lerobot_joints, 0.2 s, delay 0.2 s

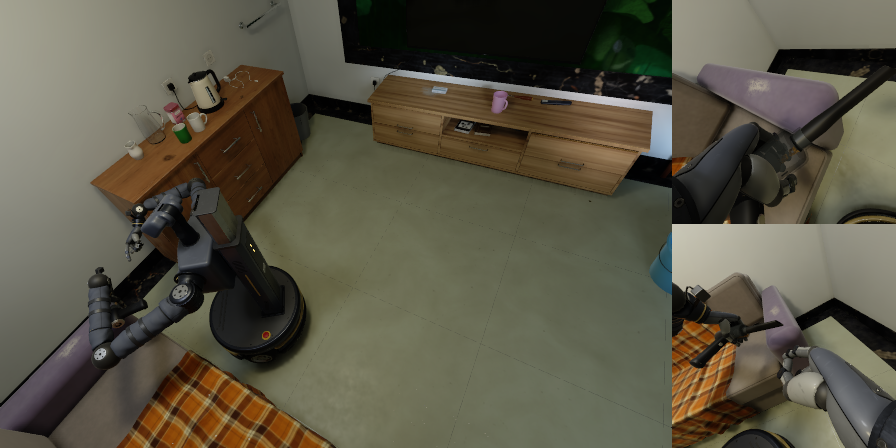R joints 54 67 -49 111 124 -58 27, 441 -153 698, -48 73 -49, 87 46 -17, 0, tips 32 78 95, 29 110 121, 5 40 64, -10 37 59, -22 37 55. L joints 89 39 -76 115 73 -106 95, 480 136 669, -25 -10 -96, -88 -40 27, 14, tips 16 -28 123, 21 -62 124, 5 -53 124, -13 -58 122, -28 -71 108. Torso joints 319. Base. Camera -639 917 1961, 5 -63 -77, -98 10 -15
{"right_j1.pos": 53.5, "right_j2.pos": 67.0, "right_j3.pos": -49.3, "right_j4.pos": 111.0, "right_j5.pos": 123.8, "right_j6.pos": -57.7, "right_j7.pos": 27.3, "right_grip.pos": 0, "right_thumb_x.pos": 32.3, "right_thumb_y.pos": 77.7, "right_thumb_z.pos": 94.6, "right_index_x.pos": 28.7, "right_index_y.pos": 109.7, "right_index_z.pos": 121.4, "right_middle_x.pos": 5.3, "right_middle_y.pos": 39.8, "right_middle_z.pos": 63.9, "right_ring_x.pos": -9.6, "right_ring_y.pos": 37.3, "right_ring_z.pos": 58.7, "right_little_x.pos": -22.1, "right_little_y.pos": 37.3, "right_little_z.pos": 54.5, "left_j1.pos": 88.8, "left_j2.pos": 38.7, "left_j3.pos": -76.3, "left_j4.pos": 114.6, "left_j5.pos": 72.8, "left_j6.pos": -105.8, "left_j7.pos": 94.9, "left_grip.pos": 15, "left_thumb_x.pos": 15.6, "left_thumb_y.pos": -28.2, "left_thumb_z.pos": 122.8, "left_index_x.pos": 21.0, "left_index_y.pos": -62.1, "left_index_z.pos": 124.1, "left_middle_x.pos": 4.8, "left_middle_y.pos": -52.5, "left_middle_z.pos": 124.2, "left_ring_x.pos": -12.6, "left_ring_y.pos": -58.3, "left_ring_z.pos": 121.6, "left_little_x.pos": -27.6, "left_little_y.pos": -71.3, "left_little_z.pos": 108.5, "t1.pos": 319.0, "forward.pos": 0.0, "left.pos": 0.0, "turn_left.pos": 0.0}

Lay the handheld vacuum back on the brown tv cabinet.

{"right_j1.pos": 53.5, "right_j2.pos": 67.1, "right_j3.pos": -49.2, "right_j4.pos": 111.1, "right_j5.pos": 123.9, "right_j6.pos": -57.6, "right_j7.pos": 27.3, "right_grip.pos": 0, "right_thumb_x.pos": 32.9, "right_thumb_y.pos": 77.5, "right_thumb_z.pos": 94.4, "right_index_x.pos": 29.1, "right_index_y.pos": 109.2, "right_index_z.pos": 121.7, "right_middle_x.pos": 5.3, "right_middle_y.pos": 39.8, "right_middle_z.pos": 63.8, "right_ring_x.pos": -9.7, "right_ring_y.pos": 37.1, "right_ring_z.pos": 59.2, "right_little_x.pos": -21.9, "right_little_y.pos": 37.4, "right_little_z.pos": 54.5, "left_j1.pos": 89.0, "left_j2.pos": 38.3, "left_j3.pos": -76.2, "left_j4.pos": 114.2, "left_j5.pos": 73.1, "left_j6.pos": -106.2, "left_j7.pos": 94.9, "left_grip.pos": 0, "left_thumb_x.pos": 15.8, "left_thumb_y.pos": -49.2, "left_thumb_z.pos": 116.8, "left_index_x.pos": 20.6, "left_index_y.pos": -52.7, "left_index_z.pos": 121.7, "left_middle_x.pos": 4.5, "left_middle_y.pos": -48.7, "left_middle_z.pos": 123.1, "left_ring_x.pos": -12.1, "left_ring_y.pos": -53.9, "left_ring_z.pos": 120.2, "left_little_x.pos": -27.3, "left_little_y.pos": -69.4, "left_little_z.pos": 108.1, "t1.pos": 319.1, "forward.pos": 0.0, "left.pos": 0.0, "turn_left.pos": -9.1}
